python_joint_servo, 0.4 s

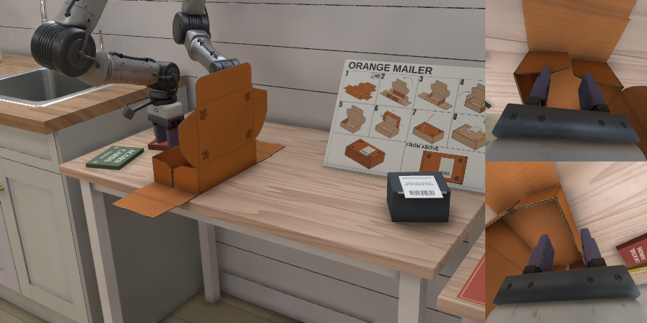R joints -27 36 -64 115 -11 -73 17, -3 -144 886, 0 -1 -100, -82 57 -1, 45. L joints -17 7 -53 97 -9 -81 -61, 127 -5 860, 0 0 -100, 90 -43 0, 46. Torso joints 618. Base. Camera 572 -1533 1395, -24 90 -36, 97 24 -6
right.servo_j([-0.473, 0.626, -1.108, 2.014, -0.190, -1.274, 0.293])
right.gripper.move(0.045)
left.servo_j([-0.298, 0.126, -0.932, 1.696, -0.165, -1.419, -1.060])
left.gripper.move(0.046)
torso.move(0.618)
base.move(0.000, 0.000, 0.000)

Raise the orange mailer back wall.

right.servo_j([-0.596, 0.732, -0.964, 2.041, -0.173, -1.162, 0.537])
right.gripper.move(0.074)
left.servo_j([-0.294, 0.127, -0.930, 1.675, -0.163, -1.399, -1.059])
